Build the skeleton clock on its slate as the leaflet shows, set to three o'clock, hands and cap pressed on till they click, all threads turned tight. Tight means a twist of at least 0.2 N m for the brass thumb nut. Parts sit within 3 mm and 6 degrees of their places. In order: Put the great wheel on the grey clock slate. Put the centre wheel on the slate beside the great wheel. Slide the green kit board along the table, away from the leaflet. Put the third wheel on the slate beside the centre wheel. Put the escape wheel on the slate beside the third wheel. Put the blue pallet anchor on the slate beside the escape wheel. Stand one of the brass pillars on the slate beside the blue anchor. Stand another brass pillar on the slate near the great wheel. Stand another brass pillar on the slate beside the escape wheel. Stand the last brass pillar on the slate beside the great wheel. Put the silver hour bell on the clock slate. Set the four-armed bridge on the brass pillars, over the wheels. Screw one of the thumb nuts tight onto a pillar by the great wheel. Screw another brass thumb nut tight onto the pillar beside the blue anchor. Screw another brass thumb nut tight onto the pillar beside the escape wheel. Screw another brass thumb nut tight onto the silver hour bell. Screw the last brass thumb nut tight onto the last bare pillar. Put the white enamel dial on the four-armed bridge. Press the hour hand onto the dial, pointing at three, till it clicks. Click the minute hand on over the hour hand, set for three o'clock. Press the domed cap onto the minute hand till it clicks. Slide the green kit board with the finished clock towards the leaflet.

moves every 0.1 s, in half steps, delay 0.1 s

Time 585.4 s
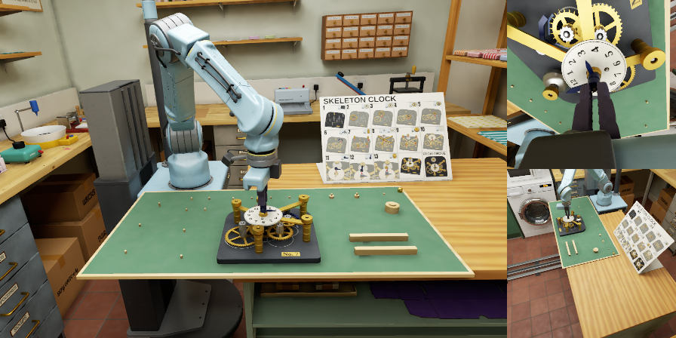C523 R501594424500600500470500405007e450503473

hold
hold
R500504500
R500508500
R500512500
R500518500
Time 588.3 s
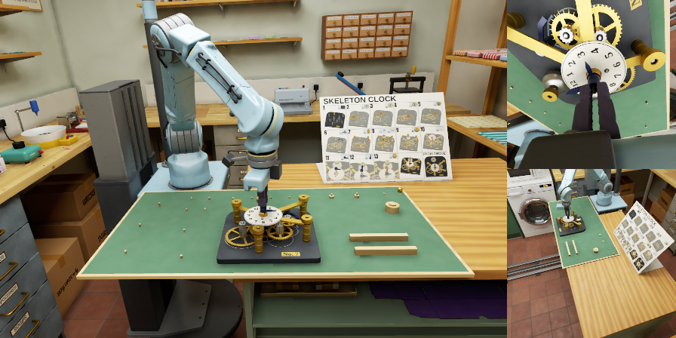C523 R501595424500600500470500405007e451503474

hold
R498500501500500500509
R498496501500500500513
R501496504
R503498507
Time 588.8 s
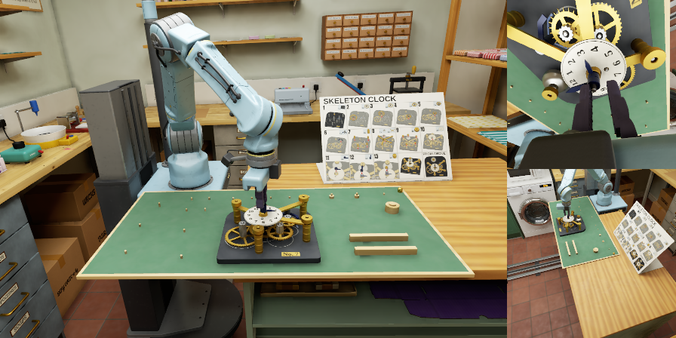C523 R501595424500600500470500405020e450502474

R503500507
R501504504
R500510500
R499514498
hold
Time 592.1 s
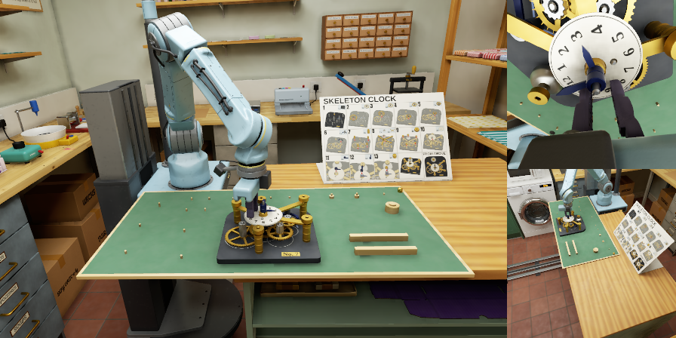C523 R495602428500600500468500405021e449502474

R501502502500510500500
R501502502
hold
hold
R501502502500504500500
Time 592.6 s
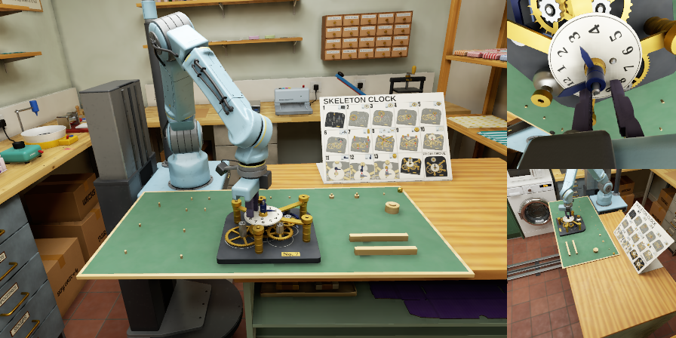C523 R495602428500600499463500407022e449502474

R501504502500508500500
R501504502500508500500
R503504501502508499500
hold
hold
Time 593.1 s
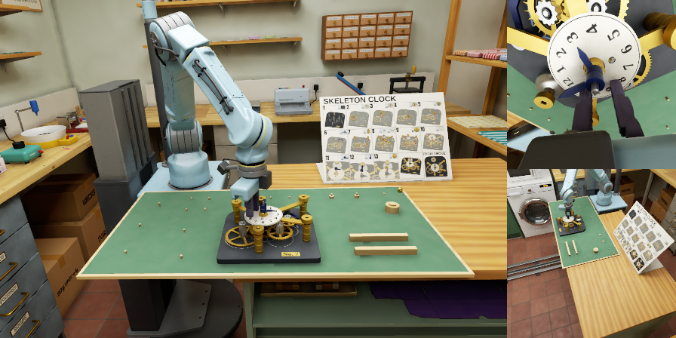C523 R496602428500600500457500410022e450502475

R501480502500500500500
R501454502
R503426501e485476529
R507410502e486474535
R530416512
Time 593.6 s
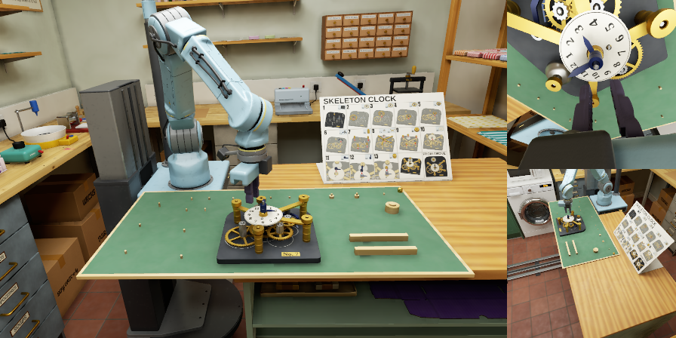C523 R496591429500600500457500410022e448498479

R561436526499500498500
R584470535
R590500541499502498500
R595520541499502496500
R597528540499502496500
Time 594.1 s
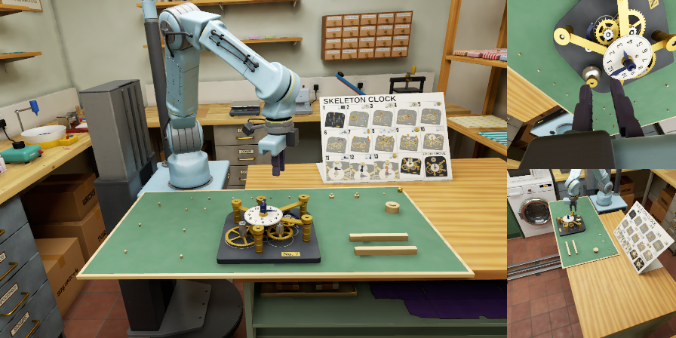C523 R515580438502600499456500410022e454496485

R594530539499502496500
R594530539e553526486
R592528540499500496500e555528488
R595530541499500496500e562530494
R593530542497502497500e563532497
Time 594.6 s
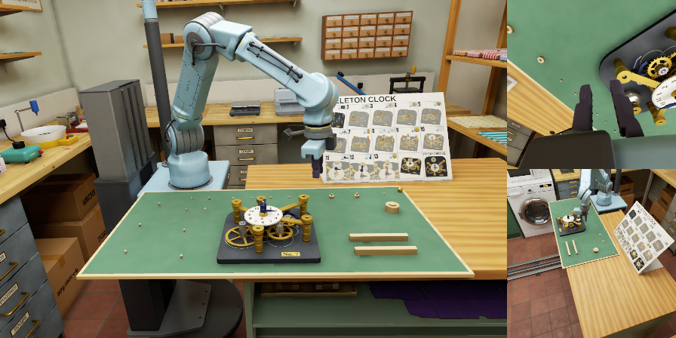C523 R541589449505600498456500410022e470502482

R595530541497502497500
R595528541499500496500
R592530540499500496500
R594530539499502496500
R594528539499502496500
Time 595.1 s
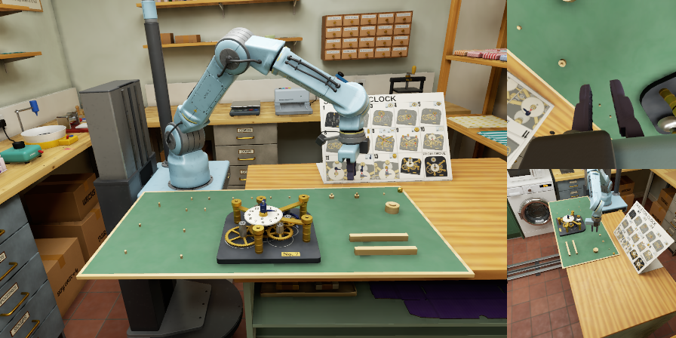C523 R567597461507600496455499411022e489513483

R595530541499502496500
R593530542
R595530541499500496500
R592530540499502496500
R587530538499502496500
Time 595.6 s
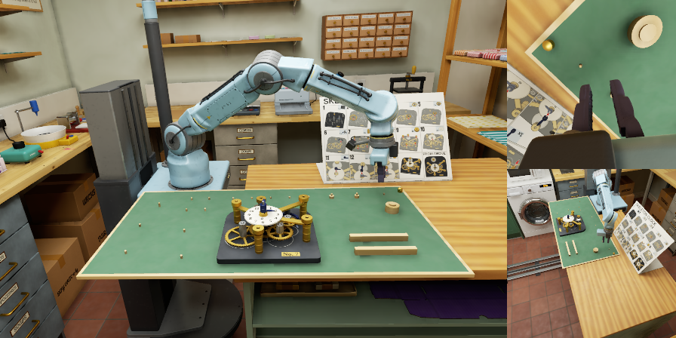C523 R593605473510599495454500411022e509528489

R576530531497500497500
R555528522
R535524514499500498500
R515512505
R503504501
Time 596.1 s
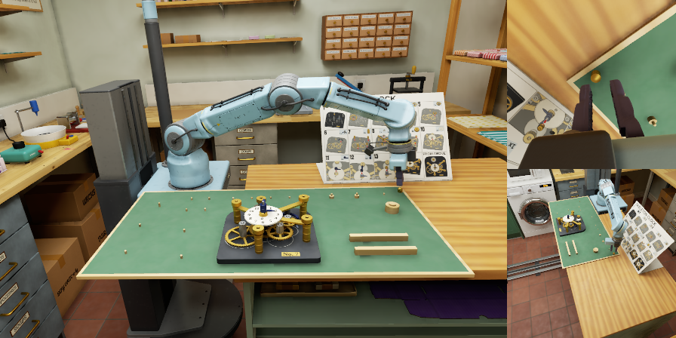C523 R608612480512599493453500412022e523545497

hold
hold
R502504499
R503510501
R503512501
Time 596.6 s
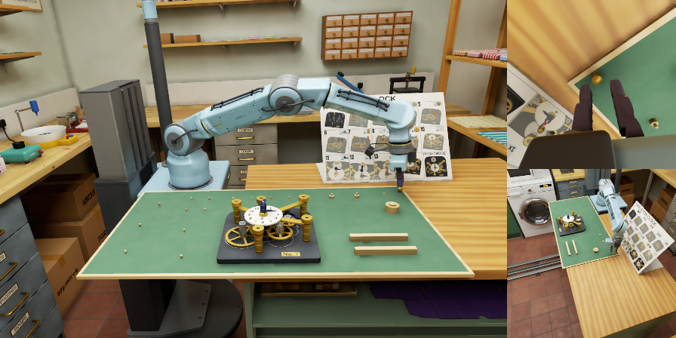C523 R608613480512599493453500412022e523545497

R501514502499502498500
R500520500
R500524500500500500500e500512489
R499518498
R499510496
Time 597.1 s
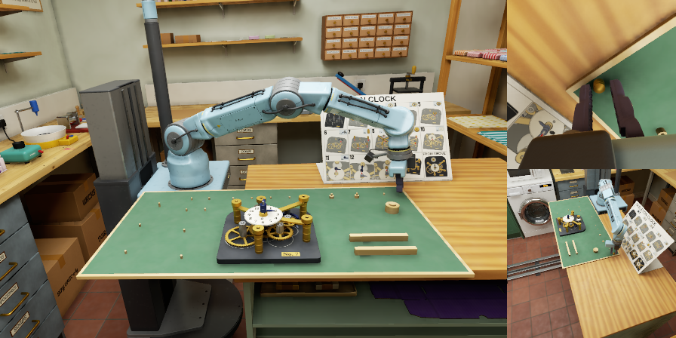C523 R609618480512599493453500412022e524547496

hold
hold
R500500500500500500478
hold
hold
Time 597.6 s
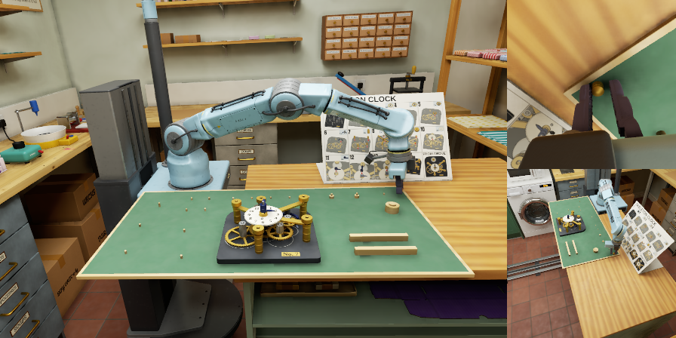C523 R609618480512599493453500412017e524548495

hold
hold
hold
hold
hold
R497478499
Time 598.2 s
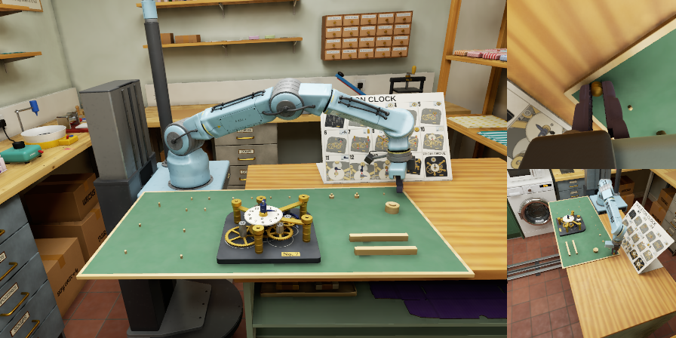C523 R609618480512599493453500412012e524548495

R492454497
R472436487
R450436476
R429442465
R417460461
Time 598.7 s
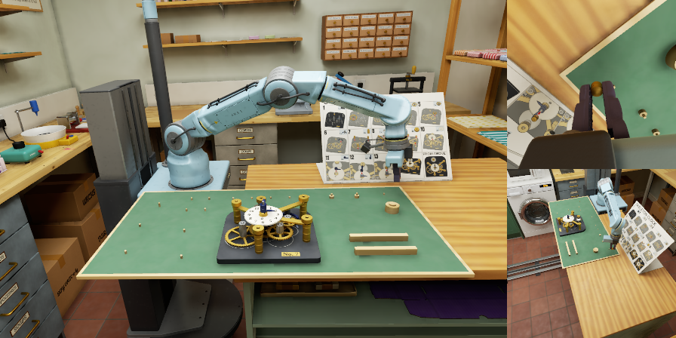C523 R603606477513599493453500412012e518537493

R409472457
R407478458
R405482457501502502500
R406484456e426452474
R408482456
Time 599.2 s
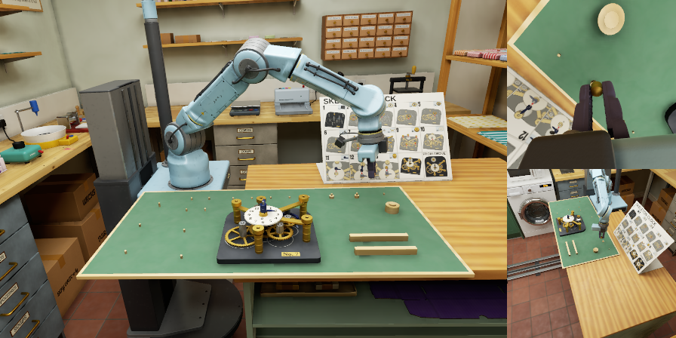C523 R578598465512599493452500412012e498518486

R406482454500500500500
R408482456
R408484456
R406484456500502500500
R406482456
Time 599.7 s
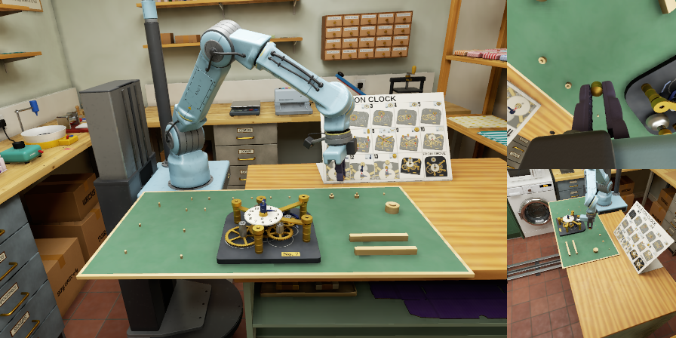C523 R553594452513599493452500412012e478507482

R408482456
R408484454
R406482454e435482497
R408484456
R406486454
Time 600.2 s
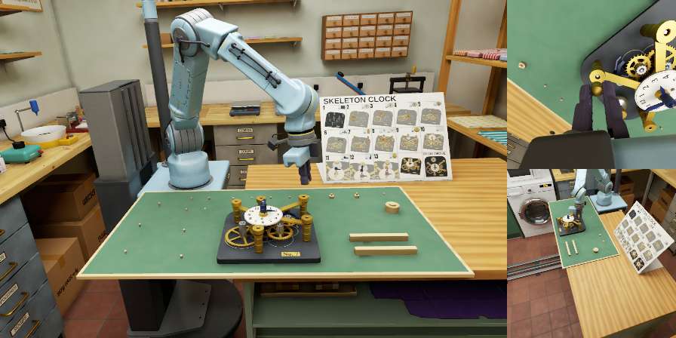C523 R527589439513599493451500413012e460499481

R408490456
R414500460500502500500
R426514464
R452524475
R476528488
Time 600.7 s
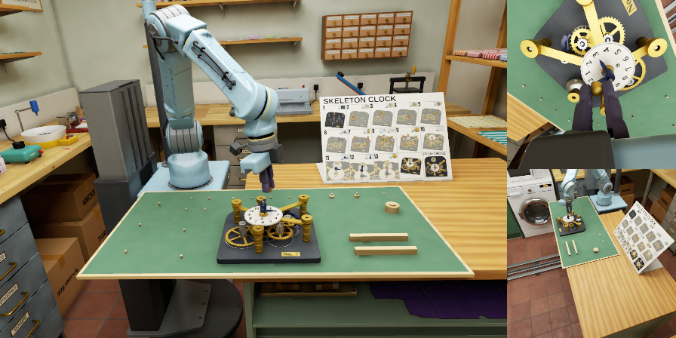C523 R504588427513599493450500413012e447497481

R492518495
R497506499
hold
hold
hold
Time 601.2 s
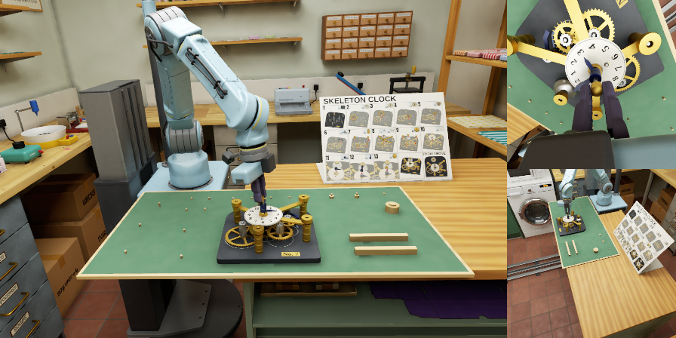C523 R500592425512599492450500413012e446498479

R504500499
R507502497
R506504498
R502504499
R500506500
R500510500
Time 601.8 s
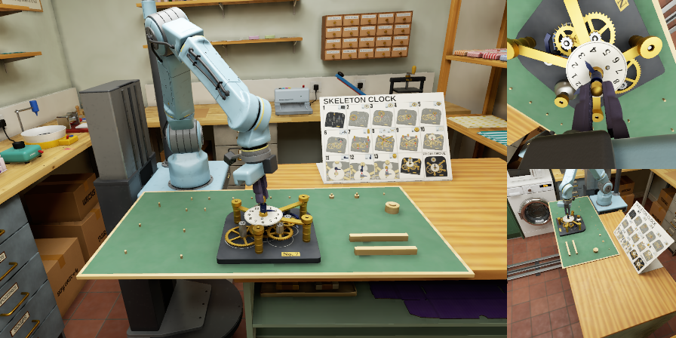C523 R501593425512599492450500413012e447499478

R500510500
hold
R500500500
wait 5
R500500500500500500510
R501496502500500500506
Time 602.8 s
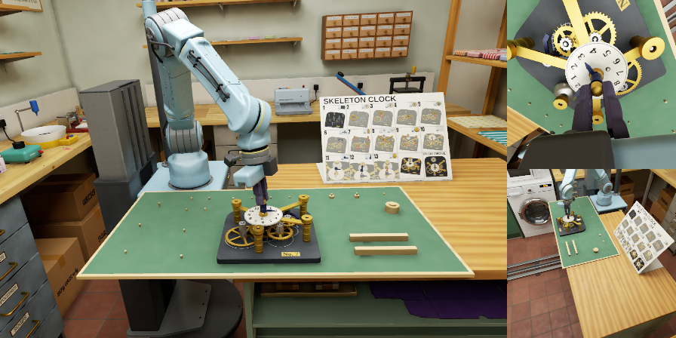C523 R501594425512599492450500413012e447499478

R501482502
R500470500501500502500
R500478500505500507500
R502494499509500514500
R502502499510500515500
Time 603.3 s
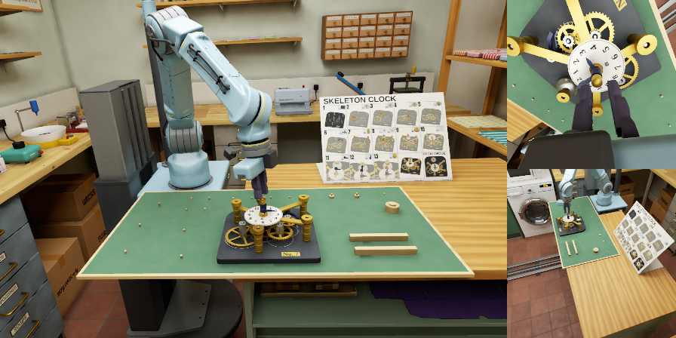C523 R501589425510599494450500413019e447498479

R499502498510500515481
R495502493
R493504488501500504500
R493504492
R499504496
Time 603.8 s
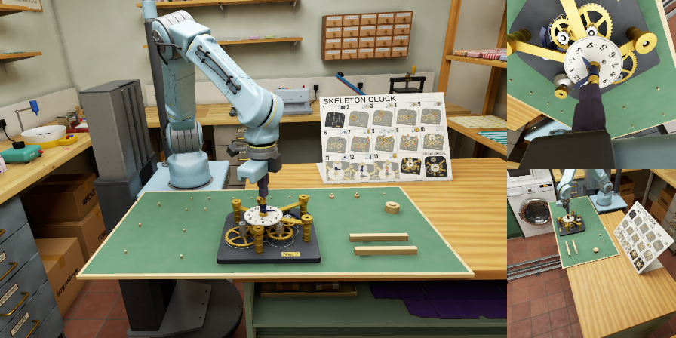C523 R501590424500600500450500413000e451501476

hold
hold
hold
R501504502
R501510502
R500512500
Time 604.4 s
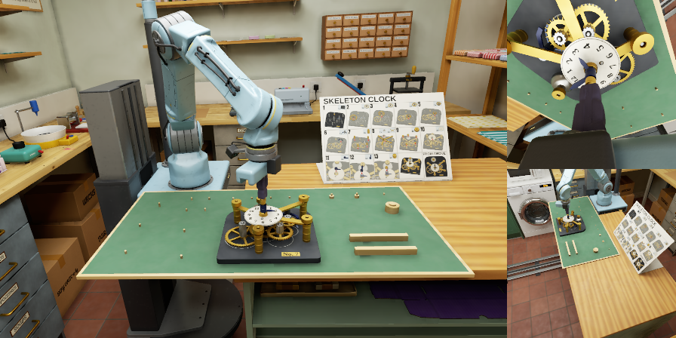C523 R501591423500600500450500413000e451501475

R500518500
R500522500
R500528500
R500530500
hold
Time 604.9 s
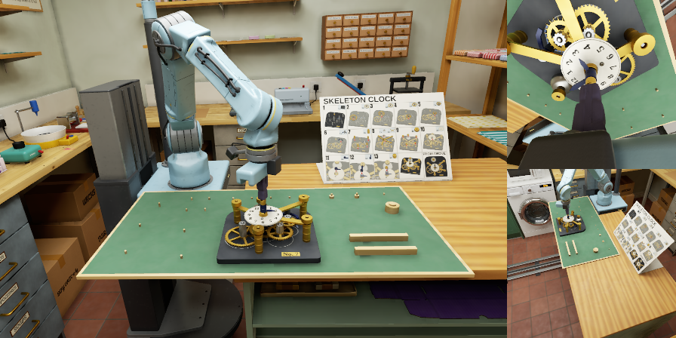C523 R501591423500600499450499413000e451501475

hold
R498518501
R498506501
R498504501502500499500
hold
hold
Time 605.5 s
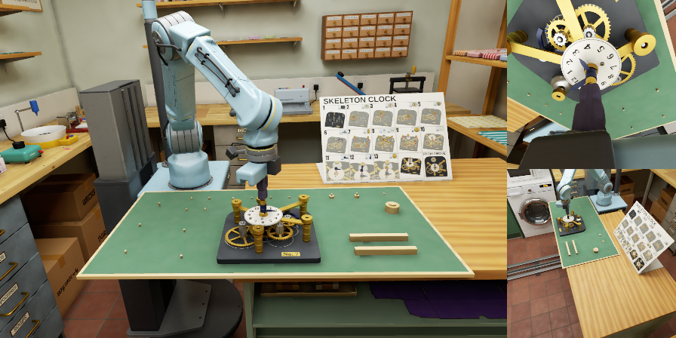C523 R501591424500600500450500413000e451501476

R498506501
R498512501
R498516501
R498520501
R498526501
R498530501
R498536501
R498540501
R501502497501500502500
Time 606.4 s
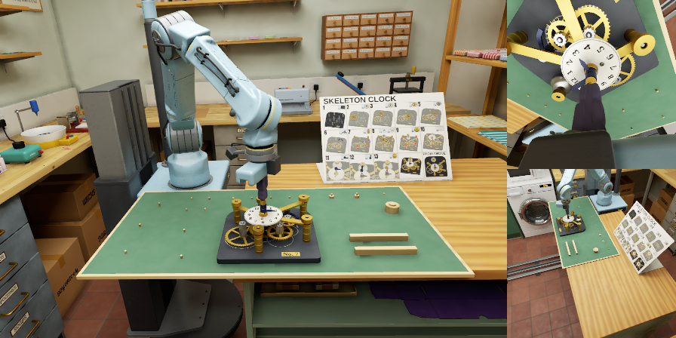C523 R501591423501600499450499413000e451501476

R499502498503500501500
hold
R498502501
hold
hold
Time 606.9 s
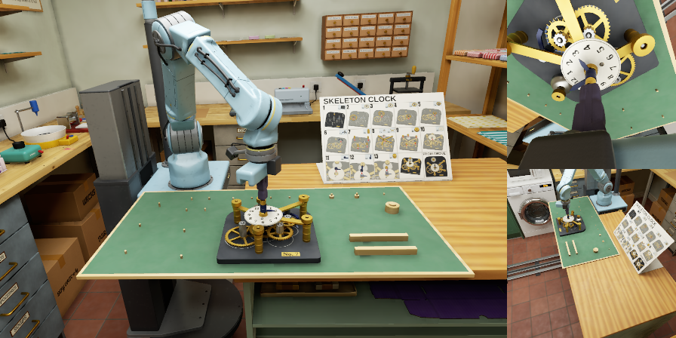C523 R501591423500600500450500413000e451501476

R498500501
R499496503501500502513
R503496507
R507496512
R505500509
R501504504
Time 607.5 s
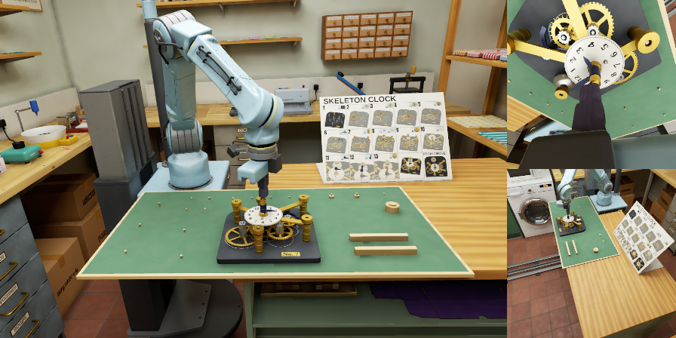C523 R501591425500600500450500413000e452501477

R500514500
R500520500
R499516498
R499506498500500500491
hold
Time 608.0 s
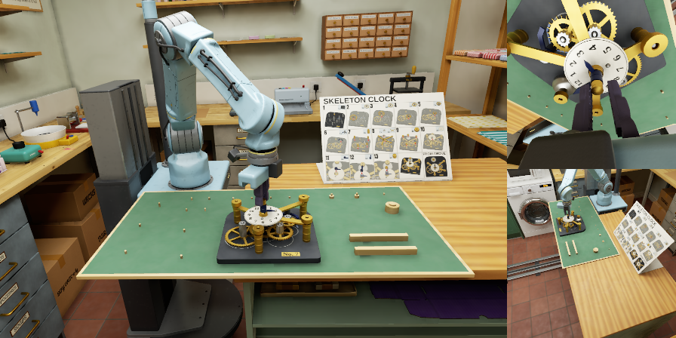C523 R501594425500600500450500413019e452501476

hold
R499500498500500500494
hold
hold
R499500498500500500504
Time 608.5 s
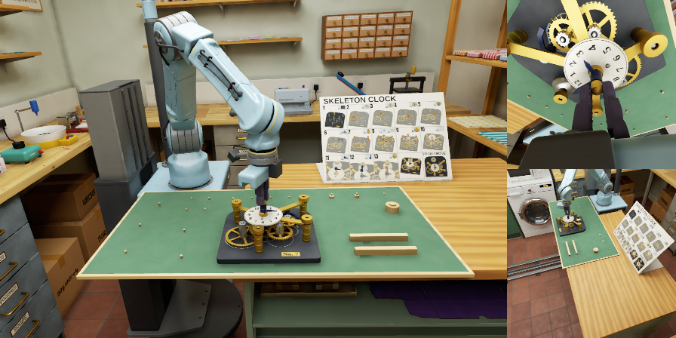C523 R501594425500600500450500413013e452501475

R499498498
R499496498
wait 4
R500492500500500500510
R501486502500500500506
R501470502
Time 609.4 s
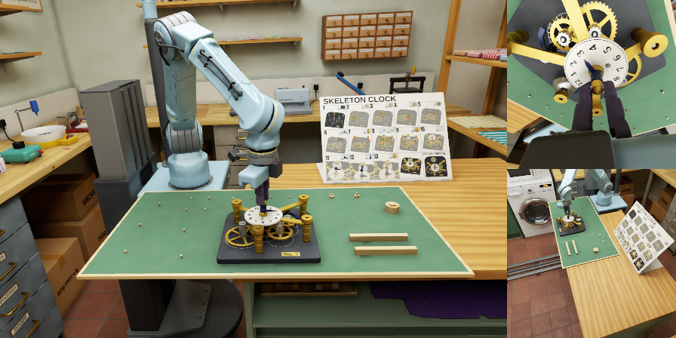C523 R502593425500600500451500413018e452501476

R494460502500500500540
R463468510500496500540
R429484516500492500540
R408502522500490500540
R404518523500488500532e449478530
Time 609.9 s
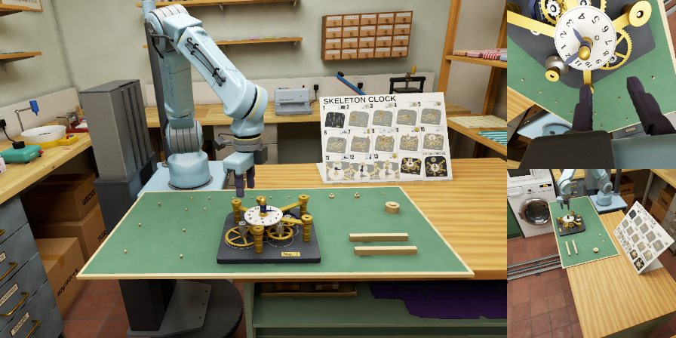C523 R491586427500600500454500411047e447496482

R404526523500488500500
R402528524500488500500
R405528525500488500500
R406528523500488500500
R404530523500488500500
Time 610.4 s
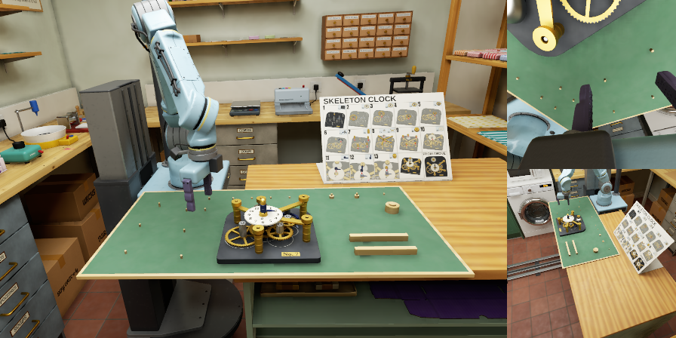C523 R464593434500600500465500407072e435492490

R402530524500488500500
R404528523500488500500
R406528523500490500500e454502509
R406528523500490500500
R404528523500488500500
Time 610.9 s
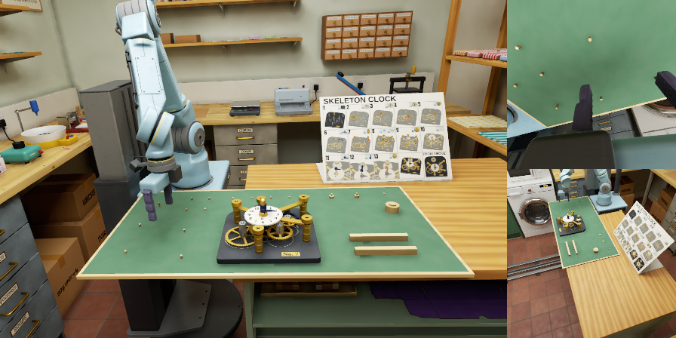C523 R437602440500600500475500403072e424491493

R404528523500488500500
R404530523500488500500
R406530523500488500500
R406528523500488500500
R412526521500490500500
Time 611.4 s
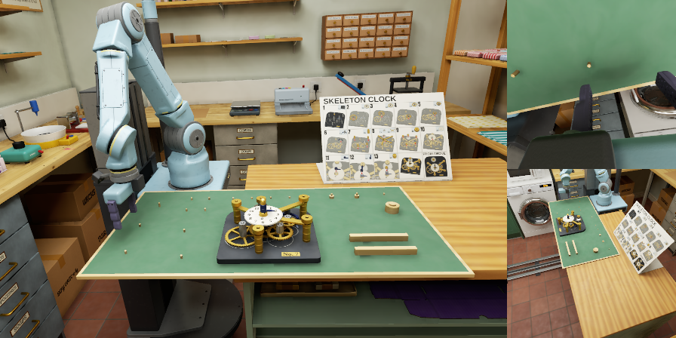C523 R411610446501600500486500401072e411493495

R421524517500490500500
R441518514500492500500
R459512509
R481506505501498502500
hold
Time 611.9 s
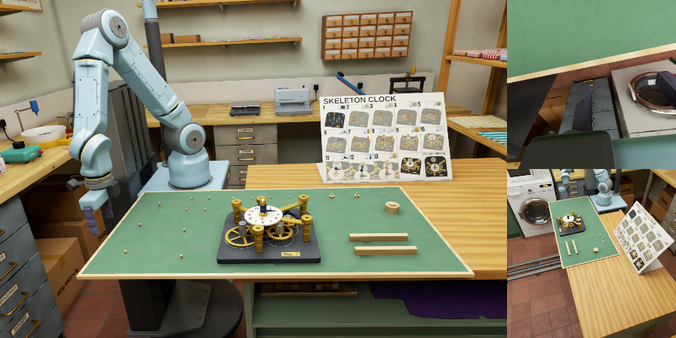C523 R394615449501600500493500400072e400496495

hold
hold
R501518497500498500500
R504534494500496500500
R518532495500496500500
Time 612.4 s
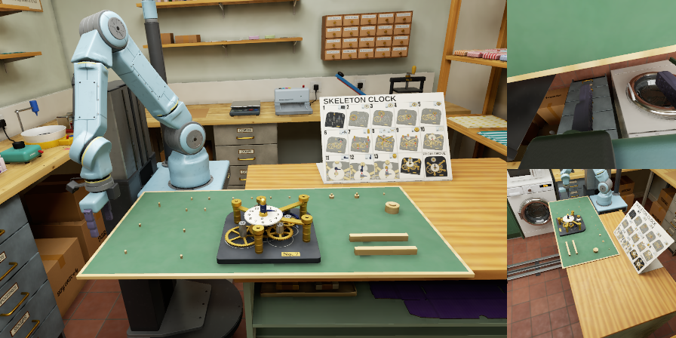C523 R394617449500600500495500400072e399497494

R533520498498496501500
R542508499498496501500
R554504501499494498500
R573502500
R580502497501488497500
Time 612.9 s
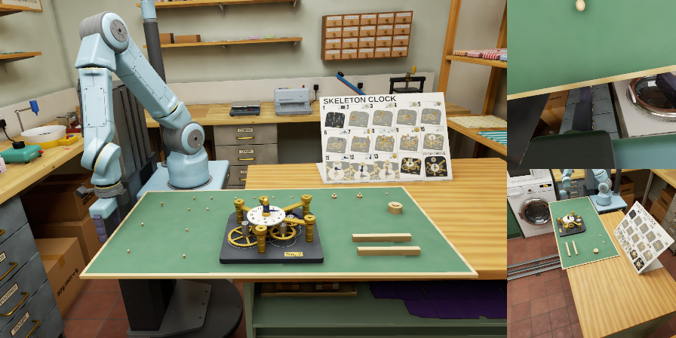C523 R400621449499600499493499400072e403498489

R574502498
R572502498
R574502498
R574502498e515502490
R572502498e515502490
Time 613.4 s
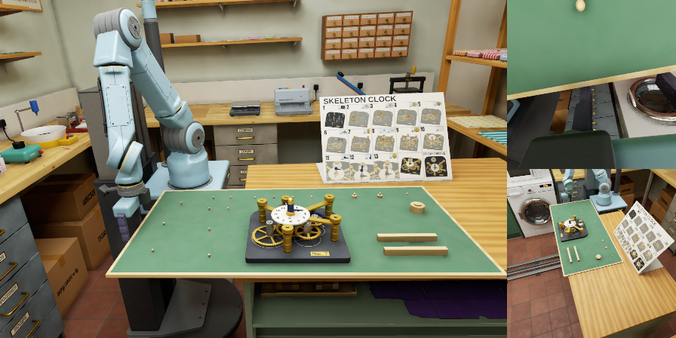C523 R415621449498600499493499400072e412497486

R573502500e521500488
R575502500502486495500e525500486
R574502498
R570502499
R572502498
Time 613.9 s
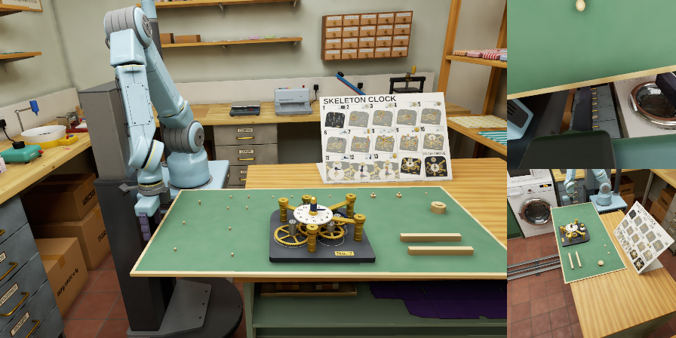C523 R429621449498600499492499400072e420496484

R572502498
R572502498
R572502498
R574502498
R575502500
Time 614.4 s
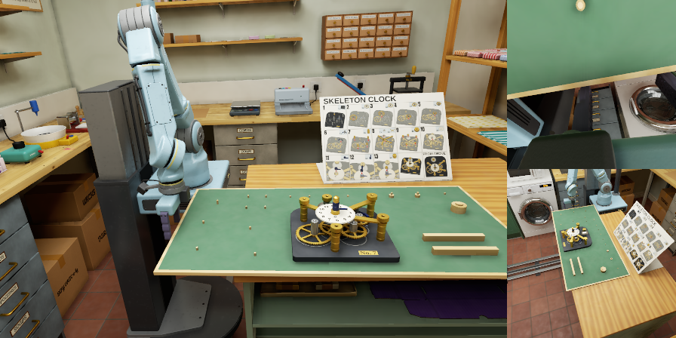C523 R442621449498600500491500400072e429496482

R575502500
R572502498
R572502498
R574502498
R574502498
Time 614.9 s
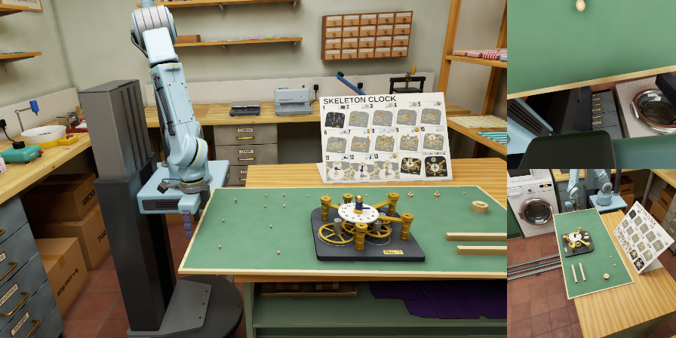C523 R456621449498600500491500400072e438496480

R574502498
R574502498
R575502500
R577502499
R577502499
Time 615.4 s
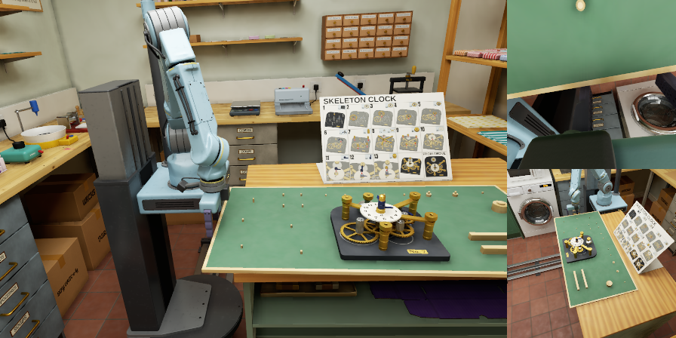C523 R469621449498600500491500400072e446498480

R576502497
R576502497
R577502499
R577502499
R577502499
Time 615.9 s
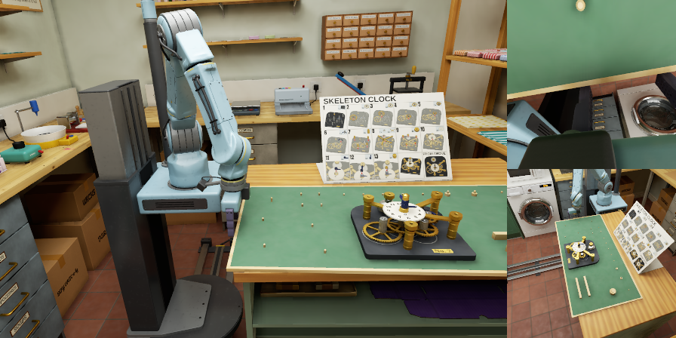C523 R483621449498600500490500400072e454499479

R577502499
R575502500
R573502500e518516487
R566502500e514514486
R548502501e507510489
